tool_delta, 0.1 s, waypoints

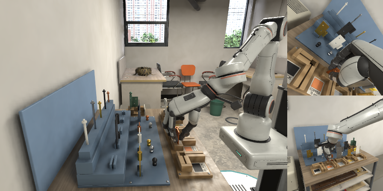R 133 340 587, -9 98 18, -100 -9 -1, 2, tips 22 53 176, 34 76 178, 10 77 177, -14 61 79, -31 60 72. Base. Camera 359, 0 29 96, 100 0 0

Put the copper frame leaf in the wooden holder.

R495503473500500500518t500491500i500511500m500509500r500498505l500498504 B500500500
